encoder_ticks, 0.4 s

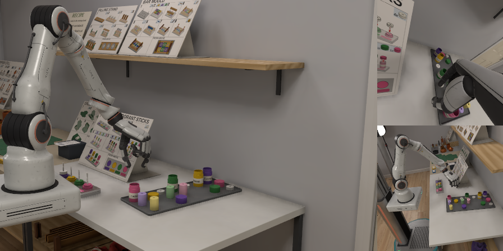R joints -33 16 125 -72 43 101, 540 189 120, -1 1 -100, 87 -49 -1, 22, tips 21 36 177, 22 97 178, 9 62 105, -14 58 93, -31 56 85. Torso joints 517. Base. Camera -337 -1416 626, 57 80 -19, 82 -58 1
1670,2229,3469,1230,2535,3196,22,21,36,177,22,97,178,9,62,105,-14,58,93,-31,56,85,517,0,0,2048

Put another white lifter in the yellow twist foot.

1770,2289,3405,1222,2569,3207,23,21,36,177,21,97,178,9,62,105,-14,58,93,-30,56,84,517,0,0,2048
